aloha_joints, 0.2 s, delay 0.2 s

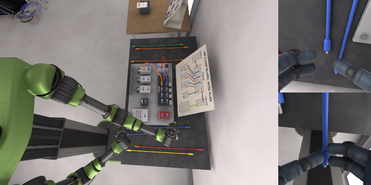R joints -42 -9 104 41 -91 127, 234 36 844, -31 -14 -94, 27 -96 5, 4, tips 0 -9 127, 12 12 131, -12 12 132. L joints -20 30 58 -41 -87 -59, 687 90 875, 34 -4 -94, -2 100 -5, 24, tips 0 21 129, 12 -20 130, -12 -20 131. Torso joints 700. Base. Camera 530 5 2014, -12 33 -94, 99 5 -11
[-0.348, 0.530, 1.009, -0.719, -1.516, -1.036, 0.19, 0.000, 0.021, 0.129, 0.012, -0.020, 0.130, -0.012, -0.020, 0.131, -0.741, -0.149, 1.808, 0.714, -1.593, 2.216, 0.03, 0.000, -0.009, 0.127, 0.012, 0.012, 0.131, -0.012, 0.012, 0.132, 0.700, 0.000, 0.000, 0.000]

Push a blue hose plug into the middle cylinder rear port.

[-0.354, 0.500, 1.009, -0.720, -1.498, -1.012, 0.20, 0.000, 0.022, 0.130, 0.012, -0.020, 0.131, -0.012, -0.020, 0.131, -0.768, -0.182, 1.840, 0.715, -1.577, 2.236, 0.00, 0.000, -0.002, 0.123, 0.012, 0.004, 0.127, -0.012, 0.003, 0.127, 0.700, 0.000, 0.000, 0.000]
